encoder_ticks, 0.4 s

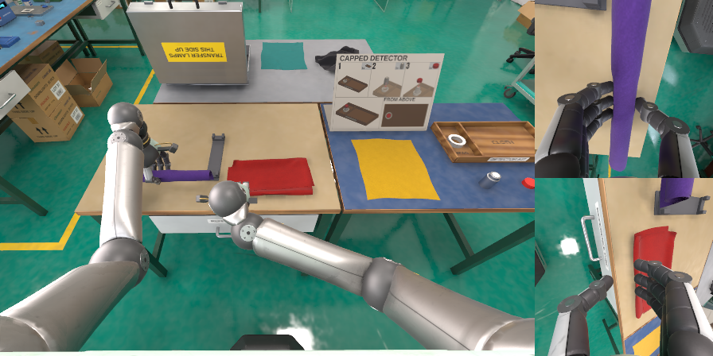R joints 31 3 -69 95 35 -92 34, 533 84 895, 51 1 -86, 86 1 52, 30, tips 0 -25 145, 23 23 147, 0 23 147, -23 23 147. L joints 34 6 11 73 -1 -106 -11, 642 355 893, 3 0 -100, -100 -1 -3, 28, tips 0 24 145, 23 -22 147, 0 -21 147, -23 -21 147. Torso joints 803. Base. Head 0 52. Camera 131 1 1523, 62 0 -79, 0 -100 0
2401,2086,1260,3134,2445,1000,2433,30,0,-25,145,23,23,147,0,23,147,-23,23,147,2436,2120,2169,2877,2039,843,1923,28,0,24,145,23,-22,147,0,-21,147,-23,-21,147,803,0,0,2048,2046,2635

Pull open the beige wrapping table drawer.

2400,2086,1261,3134,2445,1001,2433,30,0,-24,145,23,23,147,0,23,147,-23,23,146,2436,2120,2168,2877,2039,843,1924,13,0,5,138,23,-12,145,0,-10,143,-23,-11,144,804,-15,6,2049,2046,2635
